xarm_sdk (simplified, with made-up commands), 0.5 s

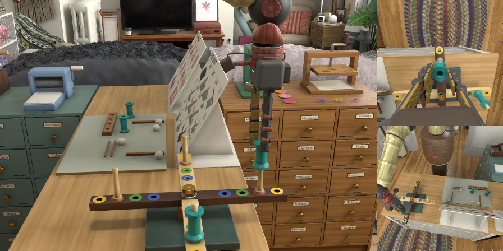R 844 -130 214, 0 0 -100, 2 -100 0, 33. Base. Camera 659 -956 574, 3 93 -37, 100 -4 -1
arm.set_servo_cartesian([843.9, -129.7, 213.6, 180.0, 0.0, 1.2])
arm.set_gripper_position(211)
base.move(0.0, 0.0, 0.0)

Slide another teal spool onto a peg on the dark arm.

arm.set_servo_cartesian([845.1, -130.1, 157.2, 180.0, -0.1, 1.2])
arm.set_gripper_position(174)
base.move(-0.1, 0.1, 0.0)
